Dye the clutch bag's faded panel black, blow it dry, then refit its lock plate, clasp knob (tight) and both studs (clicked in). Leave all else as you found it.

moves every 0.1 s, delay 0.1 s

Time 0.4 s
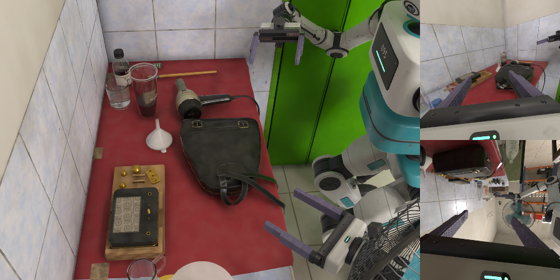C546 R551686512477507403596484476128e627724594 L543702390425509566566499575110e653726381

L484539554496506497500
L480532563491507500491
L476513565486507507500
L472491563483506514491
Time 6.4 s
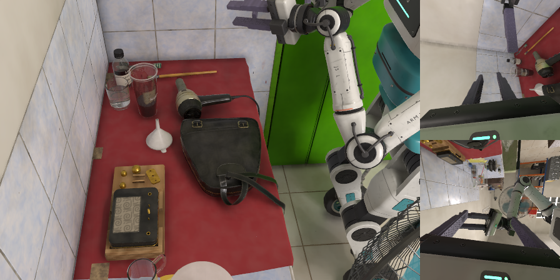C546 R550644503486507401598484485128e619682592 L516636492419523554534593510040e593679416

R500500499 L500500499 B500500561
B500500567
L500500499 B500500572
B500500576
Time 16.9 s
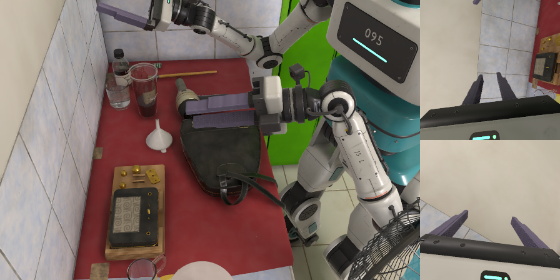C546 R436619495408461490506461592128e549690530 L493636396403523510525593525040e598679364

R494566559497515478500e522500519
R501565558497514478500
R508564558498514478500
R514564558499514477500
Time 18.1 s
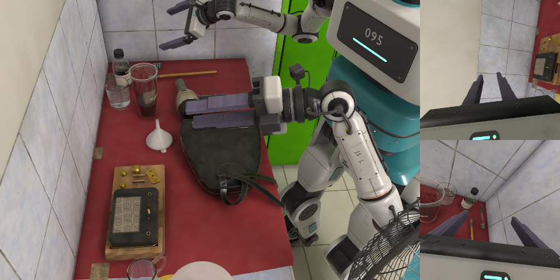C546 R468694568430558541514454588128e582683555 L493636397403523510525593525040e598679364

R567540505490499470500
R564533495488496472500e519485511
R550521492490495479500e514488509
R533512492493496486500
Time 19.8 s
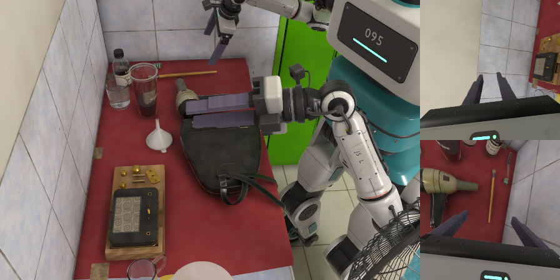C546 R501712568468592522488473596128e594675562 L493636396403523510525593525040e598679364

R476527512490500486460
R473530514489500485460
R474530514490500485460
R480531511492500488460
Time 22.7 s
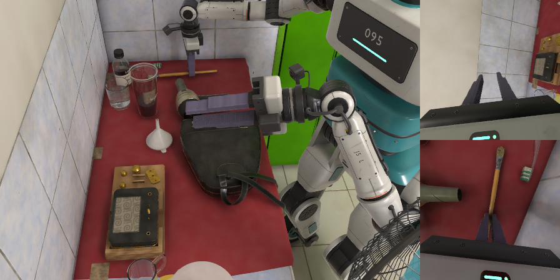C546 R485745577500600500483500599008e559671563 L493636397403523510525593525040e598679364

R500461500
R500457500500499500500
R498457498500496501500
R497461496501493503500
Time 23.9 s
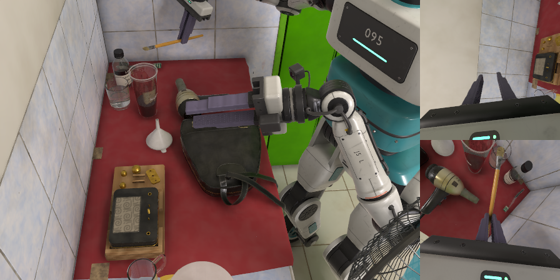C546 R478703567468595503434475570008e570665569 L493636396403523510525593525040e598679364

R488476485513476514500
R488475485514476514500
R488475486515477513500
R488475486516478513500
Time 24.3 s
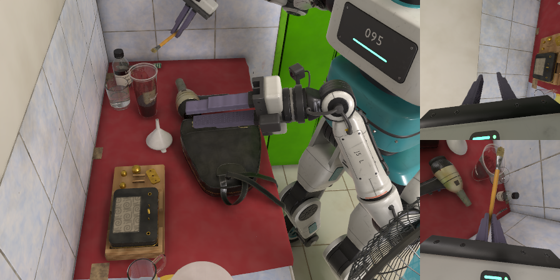C546 R472692561447585505421449535008e575666570 L493636396403523510525593525040e598679364

R488475485517478513500
R488475485518479514500
R489476484519480514500
R489477484520482513500
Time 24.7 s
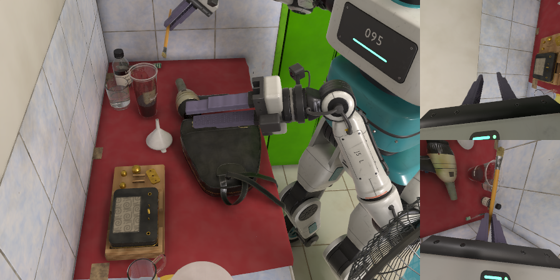C546 R467681554430571505429430493008e580665571 L493636396403523510525593525040e598679364

R488478483521484513500
R487480482522485513500
R487482480523486513500
R487483479524487513500
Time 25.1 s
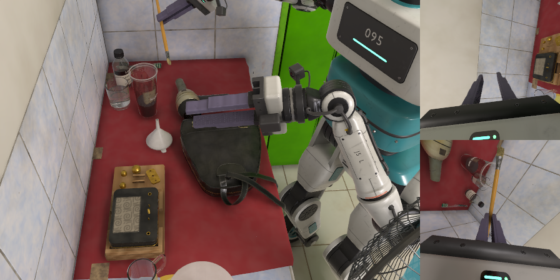C546 R462671547416554506450427453008e582663572 L493636396403523510525593525040e598679364

R486484478525488513500
R486483478526489514500
R487483478526491514500
R487483478526492513500
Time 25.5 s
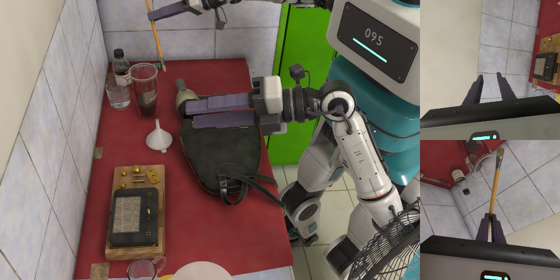C546 R456664537406534506475445421008e580661573 L493636396403523510525593525040e598679365

R487482478527494513500
R488483479527495513500
R490485481524497511500
R491488485519497509500
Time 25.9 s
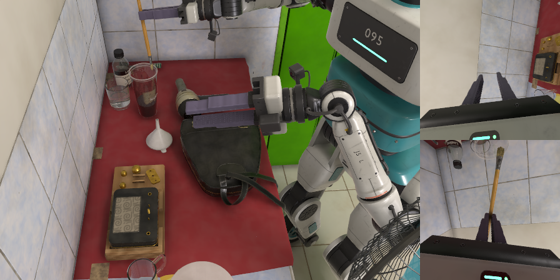C546 R450656528401512506491478403008e572661573 L493636396403523510525593525040e598679365

R494491490513498507500
R497495494508499504500
hold
hold
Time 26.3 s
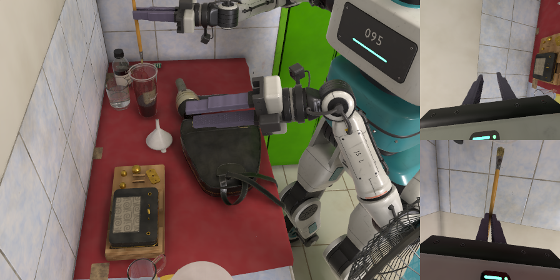C546 R447652523400500505495499400008e567660572 L493636397403523510525593525040e598679365

R500500500
hold
hold
R500509500
R499520500
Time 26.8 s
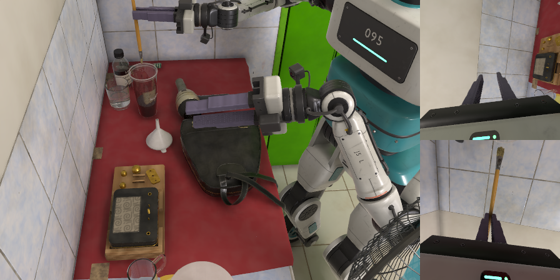C546 R447652522400500505495500400008e567660572 L493636396403523510525593525040e598679364

R498534501
R498545501
R499550500
R500550499
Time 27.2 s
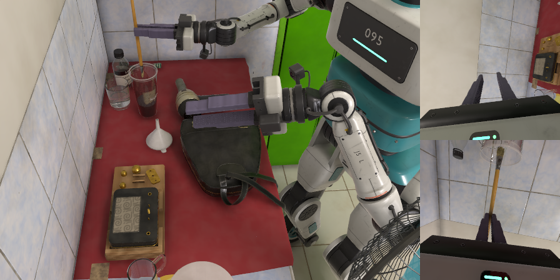C546 R447669523400500505495500400008e571667569 L493636396403523510525593525040e598679364

R500545499
R500540500
R500537500
R500533499
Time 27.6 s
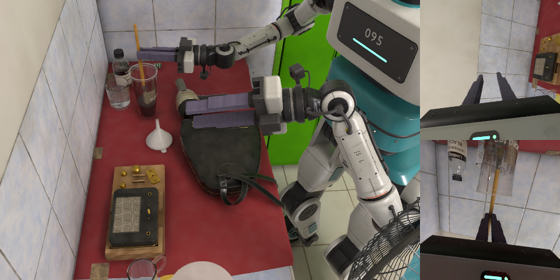C546 R446688522400500505495500400008e576678560 L493636396403523510525593525040e598679364

R500523500
R500513500
R501506500
hold
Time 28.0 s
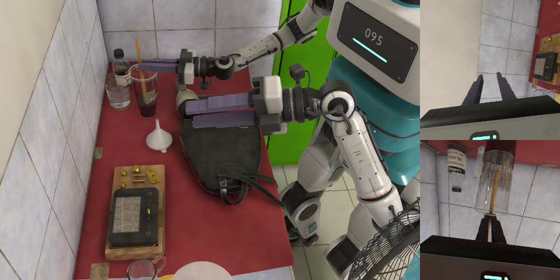C546 R446697522400500505495500400008e578683555 L493636396403523510525593525040e598679364

R500496501
R499488501
R499472501
R500457501
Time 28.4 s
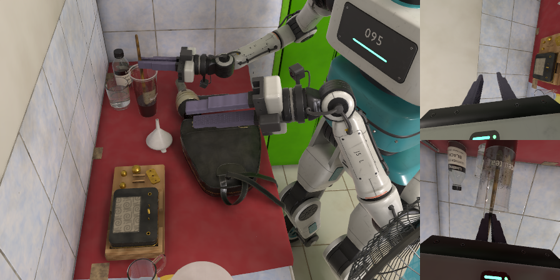C546 R446693522400500505495500400008e578682556 L493636396403523510525593525040e598679364

R500448500
R500443500
R500441500
R500442498
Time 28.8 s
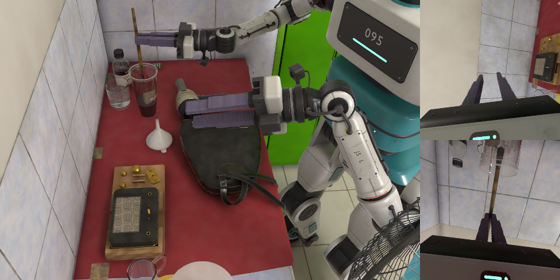C546 R447670523400501505495500400008e573671566 L493636397403523510525593525040e598679365

R499448494
R499458487500500501500
R499477472500499501500
R498496457500498501500
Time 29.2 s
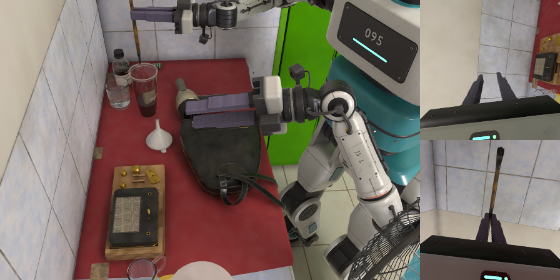C546 R446649518400500504496500400008e564660572 L493636396403523510525593525040e598679364

R498509451
R498516449500498501500
R498520445e479539459
R498521440500497501500e485545450
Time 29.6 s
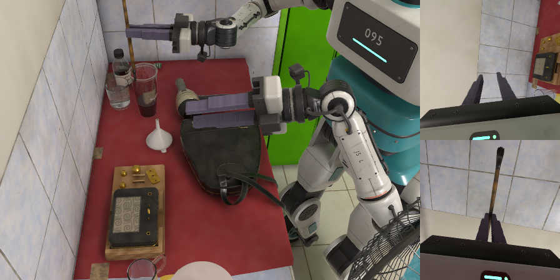C546 R445654497400499503497500400008e548664563 L493636396403523510525593525040e598679365

R498521438500497501500
R498522438500496501500
R499522439500496501500
R499523439500497501500
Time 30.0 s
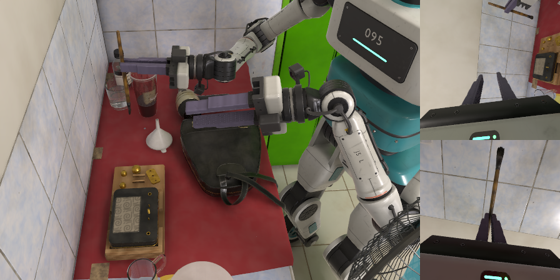C546 R444663470400497500500500400008e542681540 L493636396403523510525593525040e598679365

R498523439500497501500
R498522440500497501500
R499522441
R499523440500498501500
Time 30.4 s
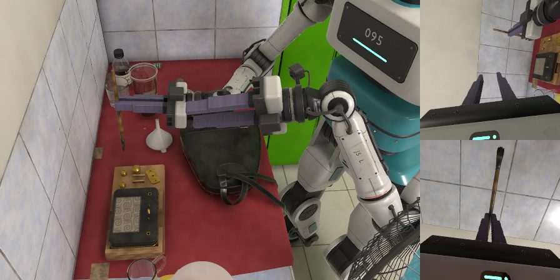C546 R443673443400495497503500400008e540689517 L493636396403523510525593525040e598679365

R498523444500497501500
R498522452
R499520468500498499500
R500518483
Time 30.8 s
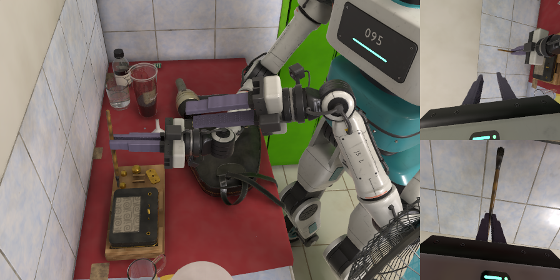C546 R443682420400493494506500400008e540688495 L493636396403523510525593525040e598679365

R500515494
R500510499
R499506501
R499503501500500500500
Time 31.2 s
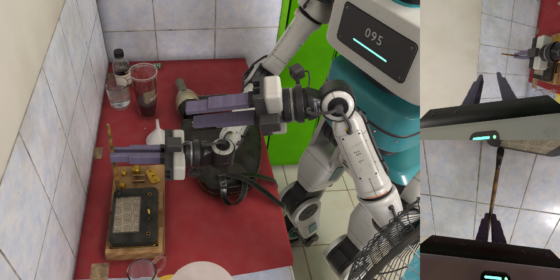C546 R443688417400494493507500400008e540688491 L493636396403523510525593525040e598679365

R500500501
hold
hold
R500501500
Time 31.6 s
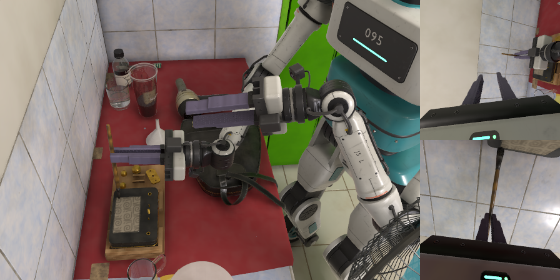C546 R443688418400494493507500400008e540688491 L493636396403523510525593525040e598679364

R500502500
R500502500
R500502500
R500503500
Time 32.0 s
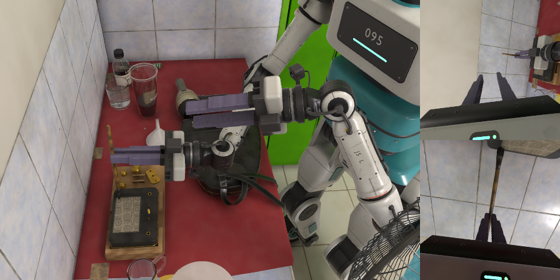C546 R443689418400494493507500400008e540688491 L493636396403523510525593525040e598679364

R500503500
R500503500
R500504500
R499505500
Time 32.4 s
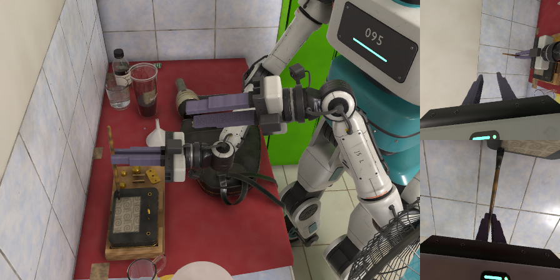C546 R443689418400493493507500400008e540688491 L493636396403523510525594525040e598679364

R499505500
R500500500500500500500
hold
hold
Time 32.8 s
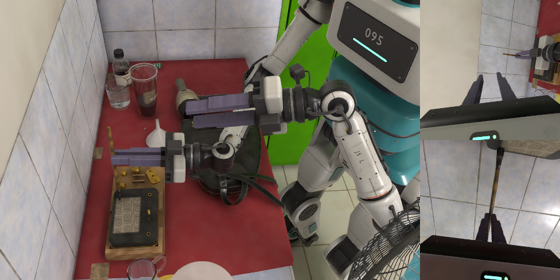C546 R443690417401493493507500400008e540688491 L493636396403523510525593525040e598679364

hold
hold
hold
R500500487500500499500
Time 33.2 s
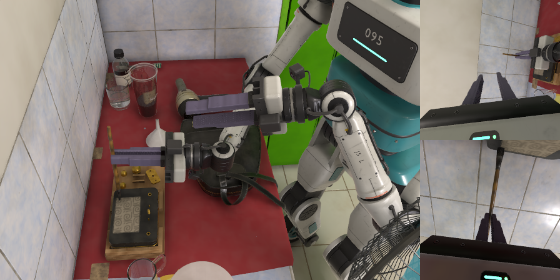C546 R443689418400493493507500400008e540688491 L493636396403523510525593525040e598679364

R501500474
R502501467
R502501468
R502501468
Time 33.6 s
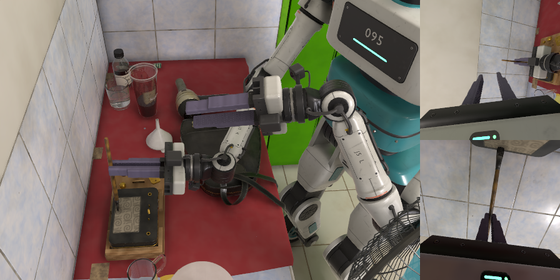C546 R443689407400493494506500400008e540685481 L493636396403523510525593525040e598679365

R502501468
R502501467
R502501470
R501501482
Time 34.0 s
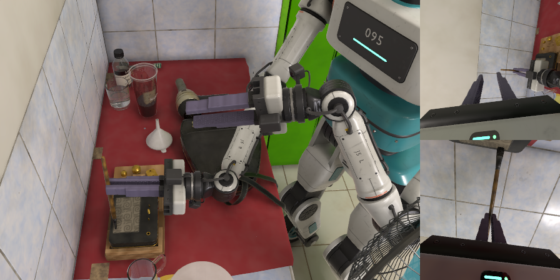C546 R444689393400493493507500400008e541678466 L493636397403523510525593525040e598679365

R500501496
R498502513
R497501527
R497501534
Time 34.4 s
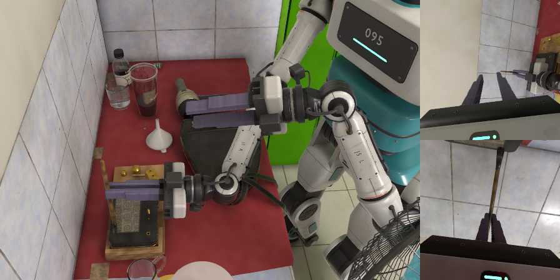C546 R444689393400494493507499400008e541676463 L493636396403523510525593525040e598679365

R497501534
R497501534
R496502534
R496501534
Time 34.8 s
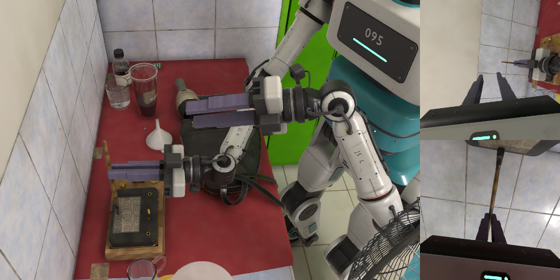C546 R443689408400494492508500400008e540684479 L493636396403523510525593525040e598679364

R497501531
R498501519
R499501505
R501501488
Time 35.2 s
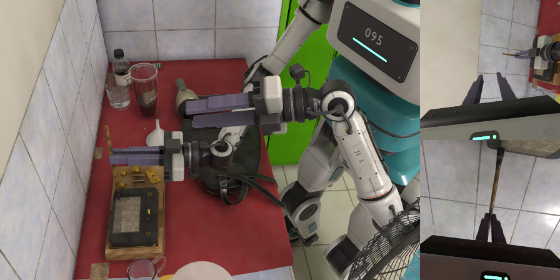C546 R442689418400494493507500400008e540688491 L493636397403523510525594525040e598679364

R502501474
R502501467
R502501467
R502500468
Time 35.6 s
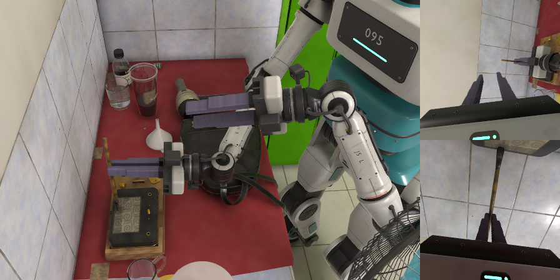C546 R443689407400494493507500400008e540685481 L493636396403523510525593525040e598679365

R502500468
R502501467
R502501470
R501500482
